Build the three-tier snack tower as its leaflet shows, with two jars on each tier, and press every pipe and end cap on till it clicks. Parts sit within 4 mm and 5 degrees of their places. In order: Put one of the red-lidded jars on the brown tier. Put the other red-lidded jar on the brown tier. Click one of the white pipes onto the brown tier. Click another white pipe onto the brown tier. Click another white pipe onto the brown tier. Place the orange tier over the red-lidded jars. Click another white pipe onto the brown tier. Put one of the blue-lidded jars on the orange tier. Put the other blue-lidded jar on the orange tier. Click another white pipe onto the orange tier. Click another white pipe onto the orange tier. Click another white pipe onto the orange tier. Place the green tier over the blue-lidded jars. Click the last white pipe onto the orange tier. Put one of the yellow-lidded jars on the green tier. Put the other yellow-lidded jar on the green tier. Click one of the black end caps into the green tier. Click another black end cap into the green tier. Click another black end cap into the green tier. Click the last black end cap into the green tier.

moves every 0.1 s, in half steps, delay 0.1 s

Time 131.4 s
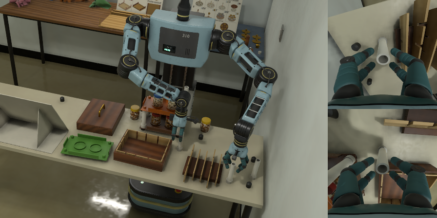C534 R547793617500600501482500402033t519475631i519525631m481524631r481475631e480712641 L612793568500600501409499542034t518525631i519475632m481475631r481525631e642709633

R498548503t500505500i500495500m500495500r500505500 L498548503t500494500i500506499m500505500r500495500
R498530503t500502500i500498500m500499500r500501500 L499530502t500489500m500511500r500489500
R499520502t500504499i500493498m500493498r500507498 L498518503t500493500i500506499
Rt500507498i500488497m500488497r500512497 L498508503498500499500t500495500i500505500m500504500r500496500
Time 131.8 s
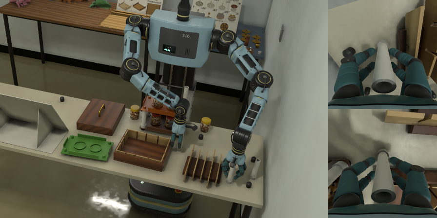C534 R547803617500600500482500402028t519478631i519523631m481522631r481477631e482716643 L612803568499600500410499543025t518520631i519478631m481479631r481521631e638713632

Rt500509498i500485496m500485496r500515496 Li500504500m500503500r500497500
Rt500507498 L499500502t500497499i500504499m500503499r500497499
Rt500508498i500489497r500508498 Lt500494498i500510497m500509497r500491497
Rm500499500r500504499 Lt500491496i500514494m500513494r500487494
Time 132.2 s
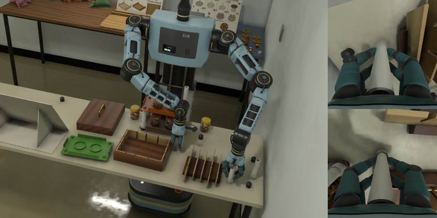C534 R548804617500600500482500402018t519482630i519516629m481510628r481488628e483717643 L612804568500600500410500543019t518516631i519481631m481486631r481514631e638714632

Rt500509498i500487496r500504499 Li500514495m500510496r500490496
Ri500487495m500501501r500502499 Lt500490496i500514495m500507497r500493497
Lt500490497
R496492502 L498490503
R496478502 L498474503
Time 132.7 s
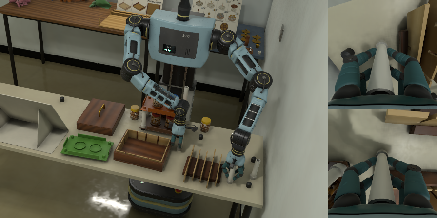C534 R548804617500600500482500402017t519483630i519516630m481509628r481490628e483717643 L612804568500600500410500543016t518515630i519482631m481494627r481506627e638714632

R496456502 L497448505
R496428502 L491420509
R485410497500496500500t500508497m500495498r500501500 L477398518500496500500t500492497i500513495m500504499r500496499
R469404488501490498500i500488495r500504499e457446482 L461386531500488500500r500497499
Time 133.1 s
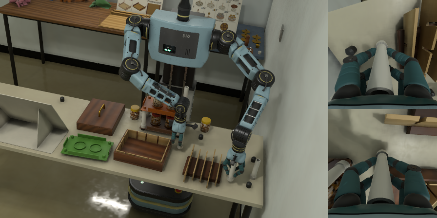C534 R548799617500600500482500402017t519483630i519516630m481509628r481491627e481715642 L612798568500600500410500543016t518514631i519482631m481494627r481506627e641711633

R447408475502482501500 L442390548502478501500i500513496m500503499
R425418464502474501500 L426402560502470501500t500493497i500512496
R411428457502468501500 L412416570502462501500t500493498m500502499r500498499
R403434454500466500500 L402432578503460500500i500511496
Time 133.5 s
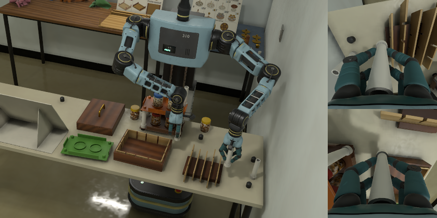C534 R539782612500600500493500400017t519483630i519516630m481507627r481493627e469704640 L602778576500600499405500531017t518514631i519481631m481494628r481507628e647704636

R401438453500464500500 L394446582503458500500e489490485
R398440453502464501500 L390456587503458500500m500502499e480498479
R403444454502464501500 L389464588502458501500t500494498i500510497m500501500r500499500
R406450456500464500500 L388472590502458501500
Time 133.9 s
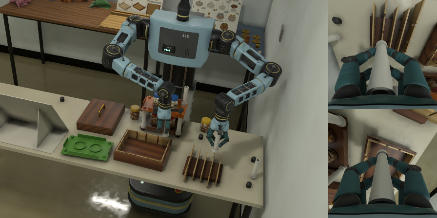C534 R525773605501600500511500401017t519483630i519516630m481507627r481493627e459699641 L587770587500600499401500511017t518515631i519481631m481493628r481507628e647702634

R419460463500468500500 L390478587502458501500i500509497
R437474471500472500500 L395486583502458501500t500495498m500500499r500499500
R458488483499480502500 L412492570502460501500r500500499
R477496491 L432500555502466501500i500508497m500499500r500501500
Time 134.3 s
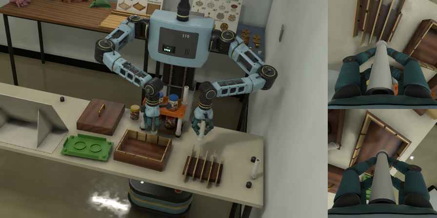C534 R510766598501600500531500405017t519483630i519516630m481507627r481493627e451695645 L567766602500600499401500484017t518515631i519481631m481493628r481507628e638707628

Rt500506498i500489496m500501500r500499500 L456504535502476501500i500509497m500501500r500499500
Rt500503499i500494498m500505501r500495501 L476504520500486500500t500493497i500511496m500503499r500498499
Rt500502500i500496499m500506502r500494502 L491502509500494500500i500512496m500504499r500496499
hold
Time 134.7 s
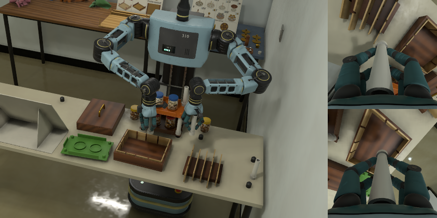C534 R508766597500600500534500406018t519482630i519517630m481509628r481490628e450695645 L560767608500600499404500471017t518514631i519481631m481493628r481507628e634709627

Rt500503499 Lt500493498i500513496
Rt500505498i500494498m500499500r500501500
hold
hold
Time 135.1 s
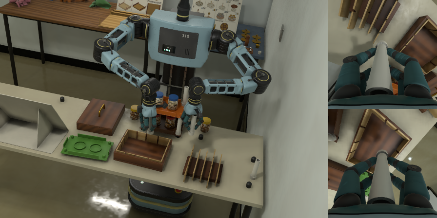C534 R508766597500600500534500406018t519482630i519517630m481512629r481487629e450695645 L560767608500600500405500470017t518515631i519482631m481493628r481507628e634709627

Lt500493498i500510497m500502499r500498499
L502500501t500494498m500501499r500499499
Li500509497
Lt500495498m500499500r500501500
Li500508497
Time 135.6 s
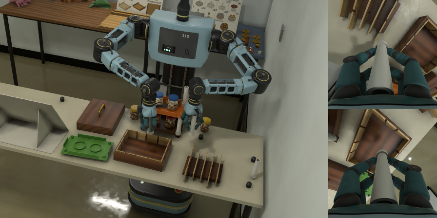C534 R508766597500600500534500406018t519483630i519517630m481511629r481489629e450695645 L560767608500600500405500470017t518515631i519482631m481493628r481508628e634709627

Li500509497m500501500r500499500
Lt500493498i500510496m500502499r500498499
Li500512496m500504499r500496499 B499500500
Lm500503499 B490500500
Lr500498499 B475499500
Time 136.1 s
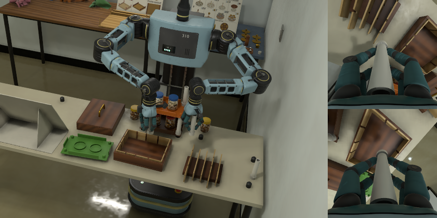C534 R508766597500600500534500406018t519483630i519517630m481511629r481489629e450695646 L560767608500600500405500470017t518515631i519482631m481493628r481507628e635709628

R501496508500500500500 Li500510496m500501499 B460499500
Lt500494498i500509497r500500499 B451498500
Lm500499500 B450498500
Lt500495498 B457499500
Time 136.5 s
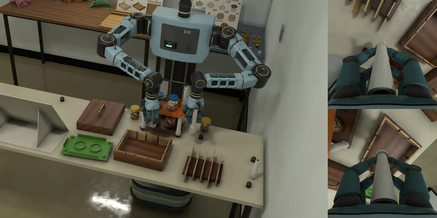C534 R512765617500600500534500406018t519483630i519517630m481511629r481489629e453694664 L564767628500600499405500470017t518515631i519482631m481493628r481507628e638709646

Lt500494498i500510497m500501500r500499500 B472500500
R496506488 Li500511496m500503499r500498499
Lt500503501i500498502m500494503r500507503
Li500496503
